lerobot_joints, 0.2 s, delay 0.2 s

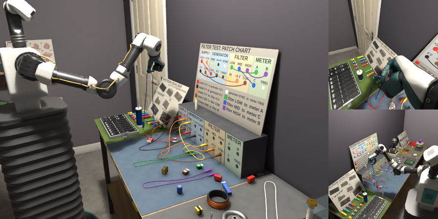R joints 62 16 80 52 -109 3, 600 -213 388, -16 40 -90, 90 43 3, 0, tips 18 37 107, 20 50 108, 7 44 68, -10 41 60, -21 40 55. Torso joints 446. Base. Camera -100 -1431 637, 51 80 -32, 84 -55 -3
{"j1.pos": 61.6, "j2.pos": 15.9, "j3.pos": 80.2, "j4.pos": 52.0, "j5.pos": -109.1, "j6.pos": 3.1, "grip.pos": 0, "thumb_x.pos": 18.1, "thumb_y.pos": 36.8, "thumb_z.pos": 106.5, "index_x.pos": 19.7, "index_y.pos": 49.8, "index_z.pos": 107.9, "middle_x.pos": 6.8, "middle_y.pos": 43.9, "middle_z.pos": 67.6, "ring_x.pos": -9.6, "ring_y.pos": 41.5, "ring_z.pos": 60.2, "little_x.pos": -21.0, "little_y.pos": 39.9, "little_z.pos": 54.6, "t1.pos": 445.7, "forward.pos": 0.0, "left.pos": 0.0, "turn_left.pos": 0.0}

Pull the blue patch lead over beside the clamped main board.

{"j1.pos": 65.6, "j2.pos": 16.5, "j3.pos": 77.4, "j4.pos": 54.3, "j5.pos": -109.9, "j6.pos": 6.8, "grip.pos": 0, "thumb_x.pos": 17.3, "thumb_y.pos": 39.5, "thumb_z.pos": 105.2, "index_x.pos": 20.1, "index_y.pos": 47.0, "index_z.pos": 106.1, "middle_x.pos": 6.7, "middle_y.pos": 43.9, "middle_z.pos": 66.9, "ring_x.pos": -9.6, "ring_y.pos": 41.6, "ring_z.pos": 60.2, "little_x.pos": -20.6, "little_y.pos": 39.8, "little_z.pos": 54.7, "t1.pos": 445.7, "forward.pos": 0.1, "left.pos": -0.2, "turn_left.pos": 0.0}
